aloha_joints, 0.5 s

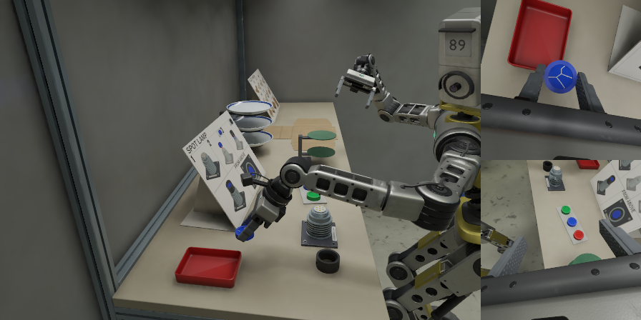R joints 77 39 -29 103 114 -90 138, 399 -89 291, 3 84 -54, 92 19 35, 110. L joints 95 81 -84 75 -99 64 12, 514 599 102, 57 17 -80, 30 -95 1, 47. Torso joints 338. Base. Camera 163 1233 602, 45 -80 -39, -88 -47 -5
[1.657, 1.413, -1.473, 1.307, -1.724, 1.125, 0.213, 0.42, 1.339, 0.675, -0.509, 1.801, 1.995, -1.564, 2.415, 1.00, 0.338, 0.000, 0.000, 0.000]

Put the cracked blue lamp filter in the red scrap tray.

[1.607, 1.196, -1.564, 0.861, -1.671, 0.953, 0.149, 0.33, 1.340, 0.674, -0.509, 1.800, 1.996, -1.565, 2.415, 1.00, 0.338, 0.000, 0.000, 0.000]
